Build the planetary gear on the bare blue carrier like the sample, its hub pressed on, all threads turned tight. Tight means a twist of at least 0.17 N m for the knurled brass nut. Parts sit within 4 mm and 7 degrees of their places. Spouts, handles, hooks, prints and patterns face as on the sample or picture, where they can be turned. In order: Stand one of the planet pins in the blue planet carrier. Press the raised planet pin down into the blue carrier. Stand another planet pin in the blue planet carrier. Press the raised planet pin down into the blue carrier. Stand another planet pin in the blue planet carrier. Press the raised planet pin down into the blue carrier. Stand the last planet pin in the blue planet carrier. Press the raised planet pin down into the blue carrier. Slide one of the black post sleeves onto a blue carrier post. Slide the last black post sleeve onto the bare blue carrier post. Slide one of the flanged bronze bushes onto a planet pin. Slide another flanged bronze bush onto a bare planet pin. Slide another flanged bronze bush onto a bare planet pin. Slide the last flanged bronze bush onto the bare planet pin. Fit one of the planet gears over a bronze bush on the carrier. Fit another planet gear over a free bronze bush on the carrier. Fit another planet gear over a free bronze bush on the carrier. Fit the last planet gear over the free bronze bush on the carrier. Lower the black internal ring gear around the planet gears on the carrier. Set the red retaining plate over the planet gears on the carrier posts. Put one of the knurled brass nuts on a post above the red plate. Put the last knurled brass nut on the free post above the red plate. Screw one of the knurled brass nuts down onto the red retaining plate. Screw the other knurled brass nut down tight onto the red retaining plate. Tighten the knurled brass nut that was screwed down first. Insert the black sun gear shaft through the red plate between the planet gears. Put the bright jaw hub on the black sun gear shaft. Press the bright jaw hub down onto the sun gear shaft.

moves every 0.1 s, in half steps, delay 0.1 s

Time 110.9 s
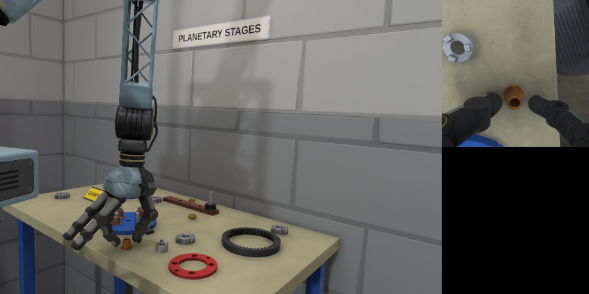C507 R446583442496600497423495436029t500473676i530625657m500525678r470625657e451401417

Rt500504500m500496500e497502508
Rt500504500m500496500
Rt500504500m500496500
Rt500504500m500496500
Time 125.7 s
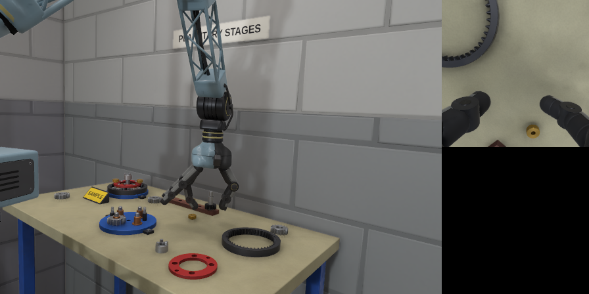C507 R500570478498600499400498495059t500458676i530624657m500540678r470622659e470413410

R613510508500538497500
R613512508501538499500
R612514506501538499500
R607516505500536497500
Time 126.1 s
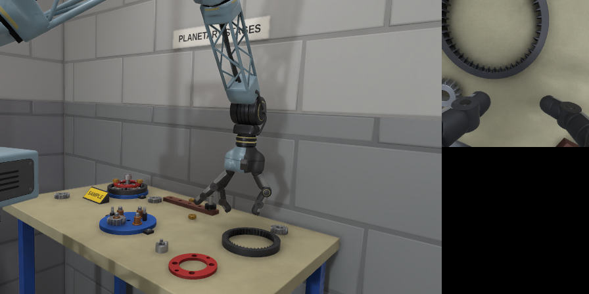C507 R521572479498600500402498520059t500458676i530624657m500540678r470622659e476420411

R602516507500534497500
R587516507501530499500
R569514504501524499500
R545512502500516497500
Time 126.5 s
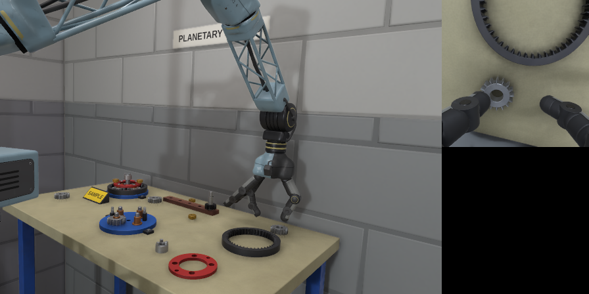C507 R541576480498600500410498543059t500458676i530624657m500540678r470622659e483431413

R524510502500508497500
R508508500
R503502500500502500500
hold
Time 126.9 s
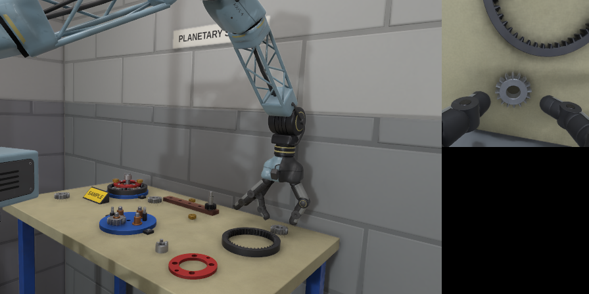C507 R546578481499600500412499548059t500458676i530624657m500540678r470622659e486436414

hold
R499504499501502499500
R500508497501506499500
R500518497500512500500
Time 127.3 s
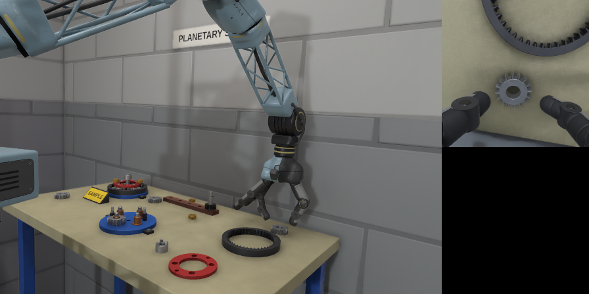C507 R546579480499600501413499550059t500458676i530624657m500540678r470622659e486436414

R501526499500516500500
R501526499500512500500
R500520497t500501500m500499500r500502498
R499512499t500505500m500495500
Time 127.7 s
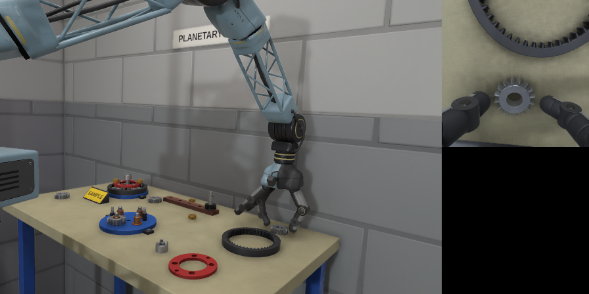C507 R547583480499600500418499557059t500458676i530624657m500540678r470622659e487438416

R500508500
Rt500505500m500495500r500503497
Rt500505500m500495500
Rt500505500m500495500
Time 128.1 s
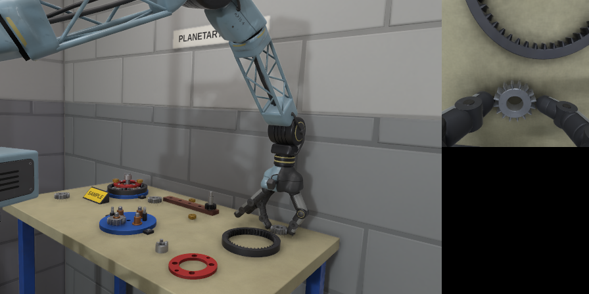C507 R547585480499600500418499557049t500463676i530624657m500535678r470621660e487439416

Rt500500501m500500501
Rt500506499i500499501m500490498r500502498
Rt500514496i500495504m500478493r500499501
Rt500520494i500491507m500470489r500495504
Ri500492506m500472490r500493506
R500498500t500520494i500492506m500471490r500492506
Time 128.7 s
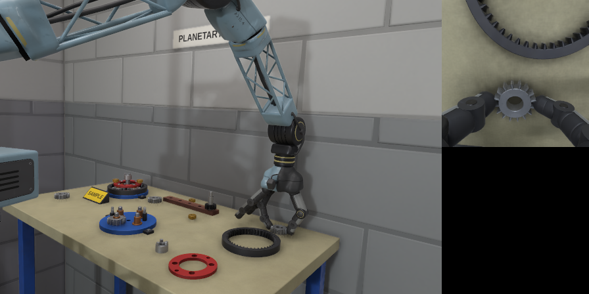C507 R547585480499600500418499557043t500465676i530618663m500531677r470617663e487439416

R499486499i500492505r500493505
R494470500500502500500i500492505
R470452503500512500500i500492505r500499501
R440442506500520500500i500492505
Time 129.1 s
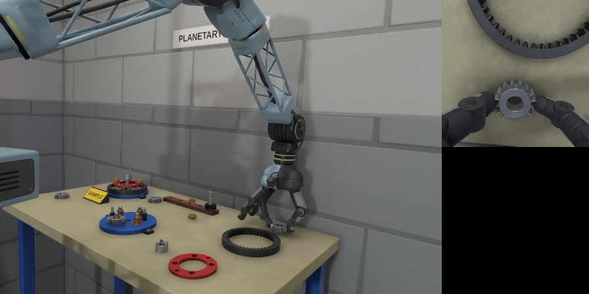C507 R546581480499600501418499558043t500466676i530608669m500531678r470607671e484434415

R415446508500528500500i500492505
R399458508500534500500i500492504
R392470510499538501500
R388474511499538501500
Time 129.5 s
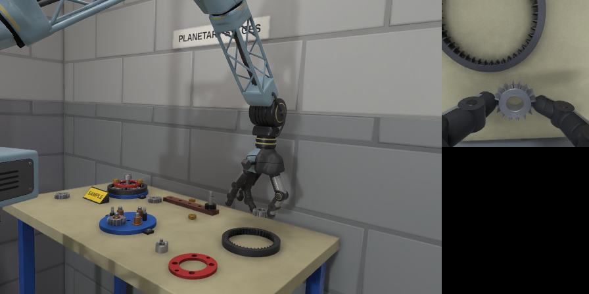C507 R527571482500600501433499574043t500466676i530599675m500531677r470608670e471419418

R386480509499538501500i500497501
R386482509499538501500
R388486511499536501500
R388486511499536501500
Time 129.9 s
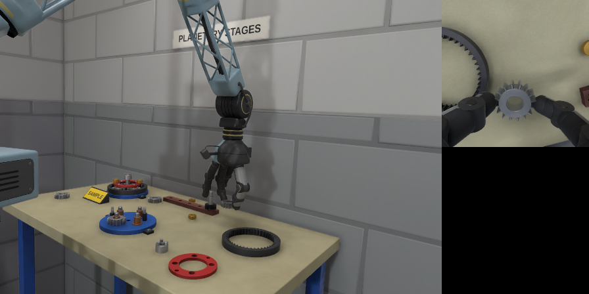C507 R504567484500600501457500590043t500466676i530595676m500531677r470608670e455409424

R388488511500538500500
R389490509500538500500
R386492509499538501500
R386494509499538501500
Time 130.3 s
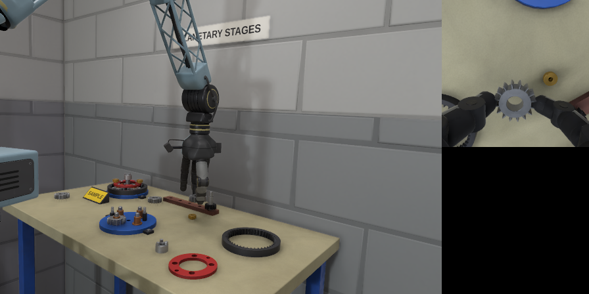C507 R480565486501600501483500599042t500466676i530595676m500531677r470608670e439401429

R386496509499538501500
R386500509500538503500
R391502511500536503500
R400508510500534500500
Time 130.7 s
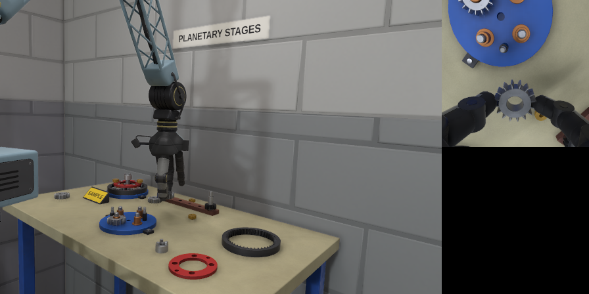C507 R456564488500600500512500599042t500466676i530595676m500531677r470608670e424397433

R426522508500524500500
R457536504499514501500
R484536501
R497526500
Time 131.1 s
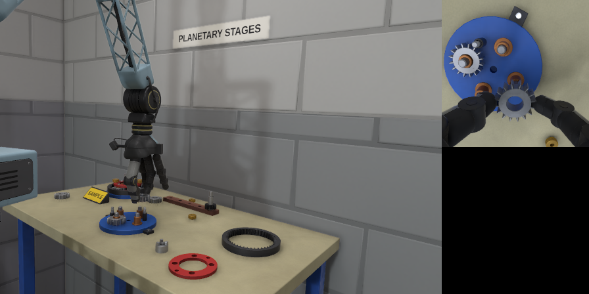C507 R443570490500600499527501596042t500466676i530595676m500531677r470608670e418400439

R499512499
hold
R500500500
hold
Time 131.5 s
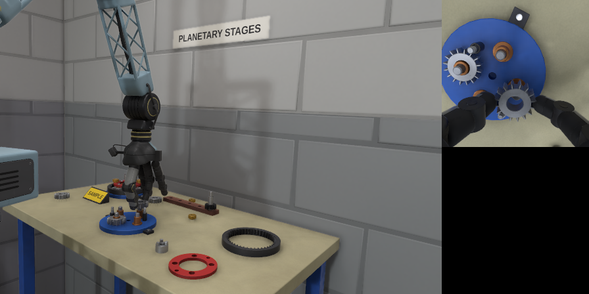C507 R442573490500600499527501596042t500466676i530595676m500531677r470608670e419401440

hold
R501502501
R501508504501502501500
R501510504
R501510501
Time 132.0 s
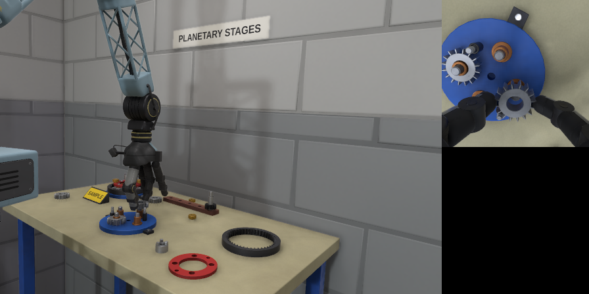C507 R443574490499600500528500596042t500466676i530595676m500531677r470608670e420402441

R500508500
R500508500
R500508500
R500510500
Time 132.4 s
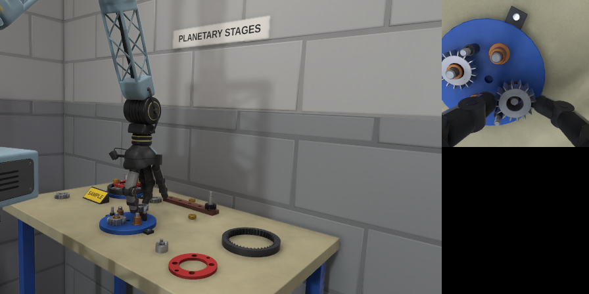C507 R443576490499600500528500596042t500466676i530595676m500531677r470608670e421403443

R500510500
R500510500
R501508499
R500508500
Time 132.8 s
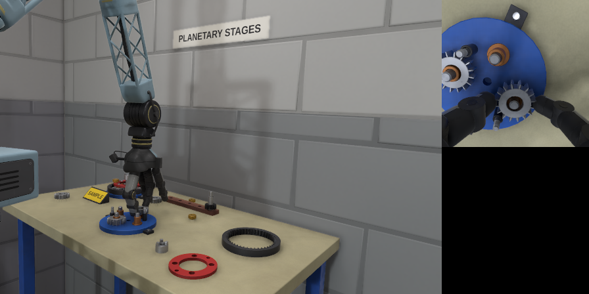C507 R443578490499600500528500596042t500466676i530595676m500531677r470608670e421405444

R500508500
R500508500
R500508500
hold
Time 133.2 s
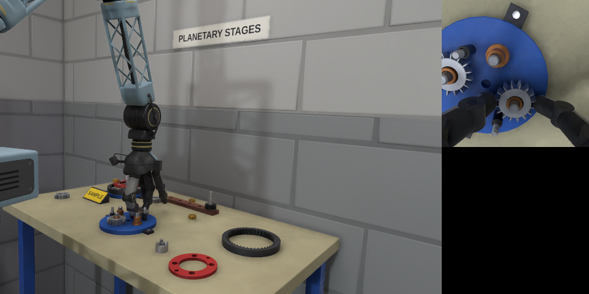C507 R443580490499600500528500596042t500466676i530595676m500531677r470608670e422406445

R500502500
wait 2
Rt500515496m500478494
Rt500505499m500492499
R500500500t500499500m500500501
Rm500500499
Rt500499500m500500499
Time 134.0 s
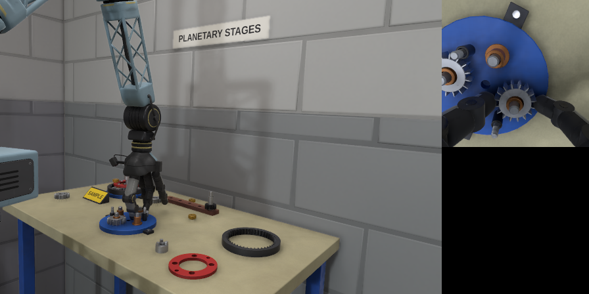C507 R443580490499600500528500596046t500464676i530595676m500533678r470608670e422406445

Rm500500499
Rt500497500m500502500
Rt500496500m500504500
R500490500t500496500m500504500
R500476500t500499500i500511494m500501500r500506496
R486460508500494500500t500497500i500520489m500503500r500509494
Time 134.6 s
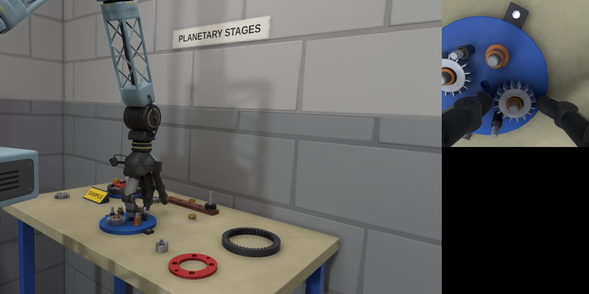C507 R443580491499600500528500596053t500460676i530595676m500537678r470608670e422406445

R464450523500486500500i500520488m500503500r500512491
R436458540499478499500i500515490r500510491
R416476553499470499500i500511491r500508493
R405492560500466500500i500508493r500505496
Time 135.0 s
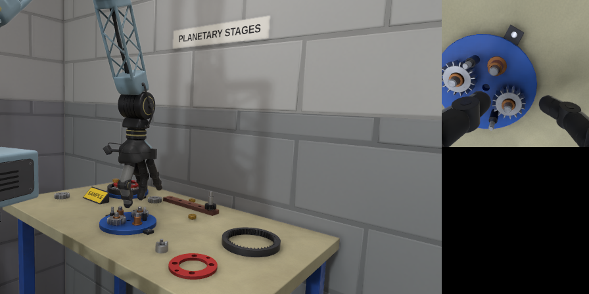C507 R433570496500600500516500599058t500458676i530617663m500539678r470618662e413401442

R404498561500466500500i500506496r500503497
R405500560500466500500r500505496
R404502561500466500500
R404504561501466501500
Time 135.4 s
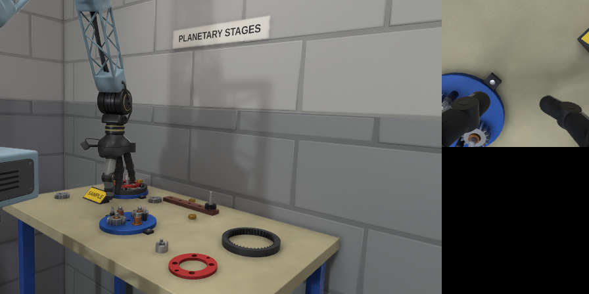C507 R413570509500600499491501600059t500458676i530625657m500540678r470623659e403403448

R404506561503466500500
R404506558503466500500
R403506560501466501500
R405508560501466501500
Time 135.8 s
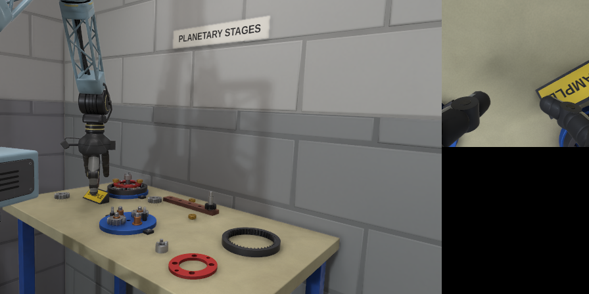C507 R393571522500600500466500594059t500458676i530624657m500540678r470624657e395409455

R407510561500466500500
R405512560501468499500
R407514558503468500500
R417514552501470501500
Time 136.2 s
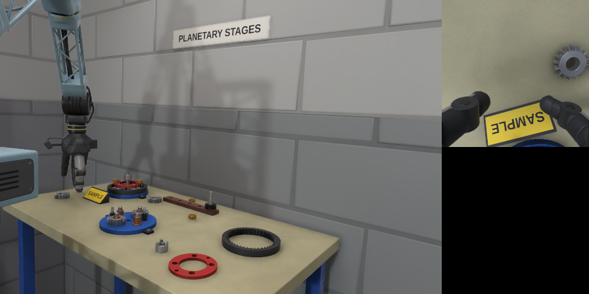C507 R372574535501600500444500583059t500458676i530624657m500540678r470624657e387416462

R432516544501476501500
R452516531501484501500
R472512517503490500500
R488506508501494501500
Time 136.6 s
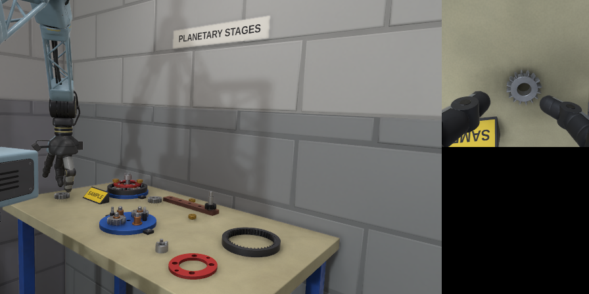C507 R359577543500600500432500573059t500458676i530624657m500540678r470624657e383423467

R497502503501498501500
hold
hold
R497514500500504500500
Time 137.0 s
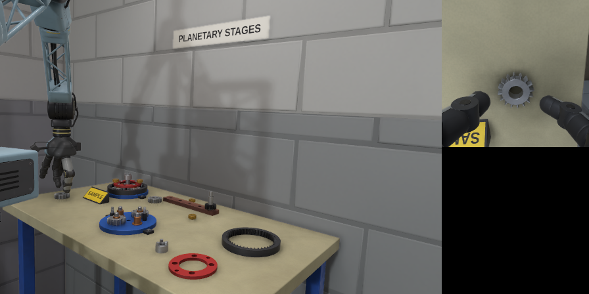C507 R359578544500600501431499572059t500458676i530624657m500540678r470624657e383423468

R497528500500506500500
R497532500500506500500
R500524500t500502500m500499500
R501514499t500505500m500496500
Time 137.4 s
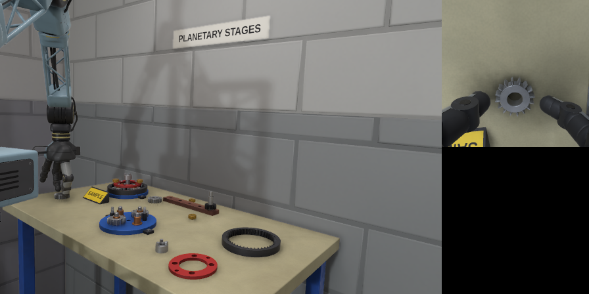C507 R358583544500600501433499574059t500458676i530624657m500540678r470624657e382427470

R501510499
Rt500505500m500496500
Rt500505500m500496500
Rt500505500m500496500
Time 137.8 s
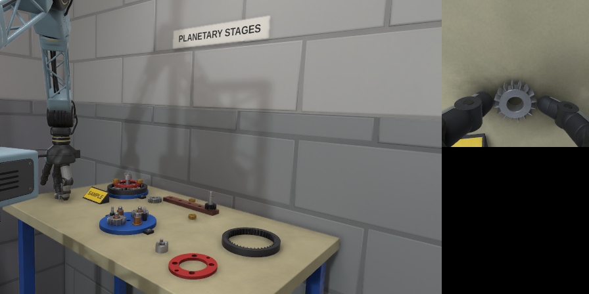C507 R358585544500600501433499574050t500463676i530624657m500536678r470624657e382427470

Rt500505500m500496500
Rt500503499m500495499
Rt500510497i500495505m500484496r500496504
Rt500517495i500493506m500473492r500493506
Rt500519494i500493506m500471490r500493506
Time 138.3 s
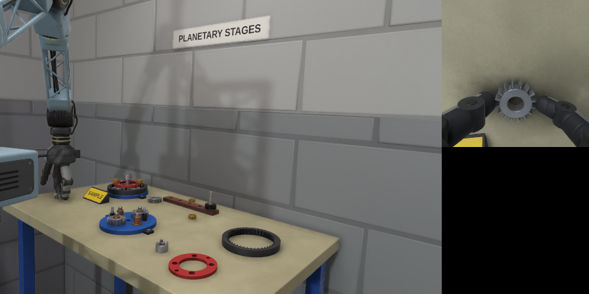C507 R358584544500600501433499574044t500466676i530622659m500533678r470623659e382427470

R500496500t500520494i500492506m500471490r500492506
R503484497i500492506r500492506
R509470492i500492506r500492506
R537460472500498500500i500492505r500492505
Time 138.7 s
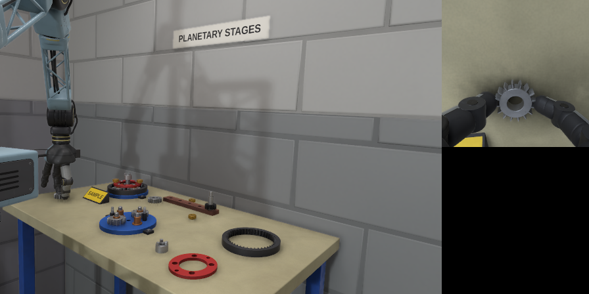C507 R358583543500600501433499574042t500466675i530613667m500532677r470613667e382425469

R564456452500496500500i500493504r500493505
R582460436499496501500
R585466433499494501500i500494503r500496502
R586472431i500494503r500501499
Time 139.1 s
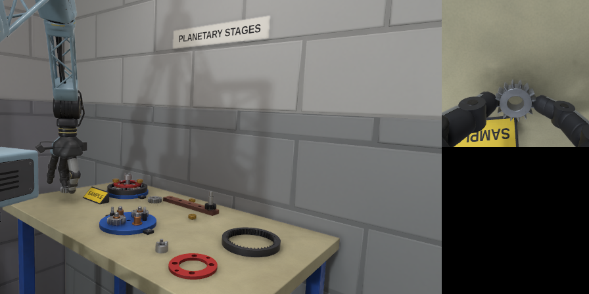C507 R372574533499600501431499573042t500467675i530604672m500532677r470606672e393414460

R586474431499494499500i500494503r500502499
R588476430499494499500i500494503r500498501
R588478430499494499500i500495502r500497501
R589480432499496501500r500499500
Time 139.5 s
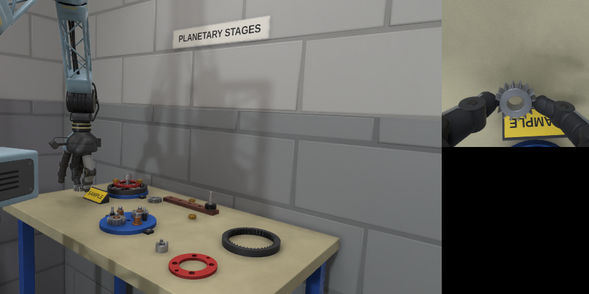C507 R390569518500600501428499569042t500467675i530597675m500532677r470604672e403404449

R588482430499494501500r500498501
R589486429r500495502
R588488430499494499500
R588494430499494499500
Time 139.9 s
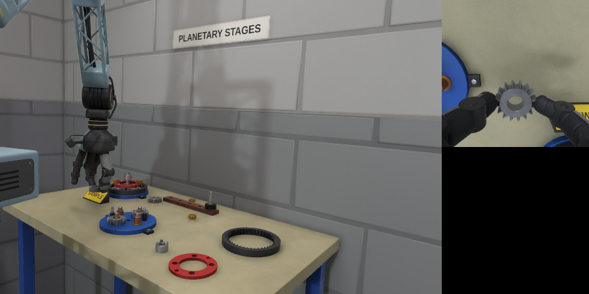C507 R409566503499600501426498567042t500467675i530595676m500532677r470600674e414398439

R586500431499494499500m500471490r500496502
R573514441
R556524454500498500500
R531530477500498500500
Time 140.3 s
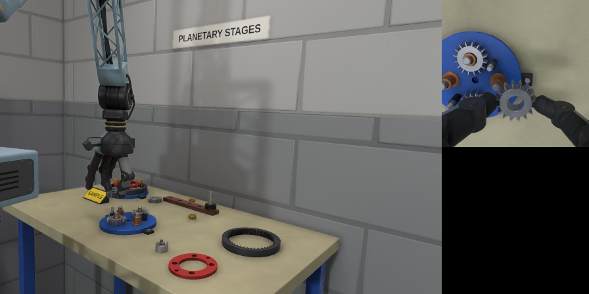C507 R426567490499600501423499564042t500467675i530595676m500532677r470595676e424397433

R512526492
R500514500
R499504499
hold
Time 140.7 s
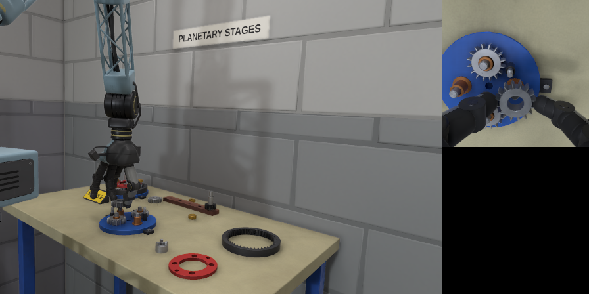C507 R428572488499600501423499563042t500467675i530595676m500532677r470595676e425399435

hold
hold
R500502503497500503500
R501506501496498504500
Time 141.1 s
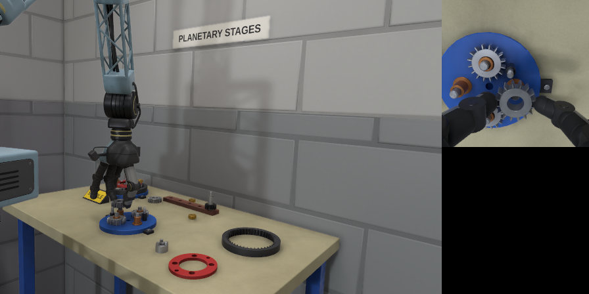C507 R428572488499600501423499563042t500467675i530595676m500532677r470595676e426399435

R501510501
R501510501
R499510501
R500510500
